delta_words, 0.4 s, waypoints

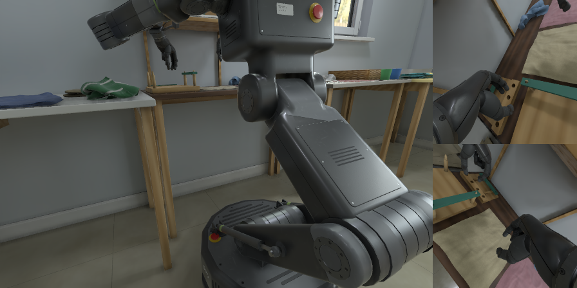R 43 -83 1129, 0 100 0, -72 0 69, 18, tips 15 24 124, 15 70 126, 7 44 74, -10 41 66, -21 39 59. L -230 -48 1114, 1 100 0, -26 0 -97, 34, tips 15 -22 124, 24 -72 125, 6 -72 126, -10 -40 66, -21 -39 59. Base. Camera 848, -1 32 95, 100 3 0

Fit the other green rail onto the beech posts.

R right 0 close 1t500500500i501499500m500500500l500500500 L left 43 down 20 away 38 ccw 28 open 1t500501500i500500500m500500500r500500500l500500500 B500500500
